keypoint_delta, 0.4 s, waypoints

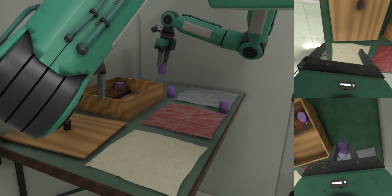R 75 223 1229, -14 98 11, 61 0 79, 37. L -163 219 654, 0 100 0, 56 0 83, 110. Base. Camera 371, 0 31 95, 100 -1 0

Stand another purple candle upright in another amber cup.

R353498430504500501495501496 L500500499499500501499500501 B500500500
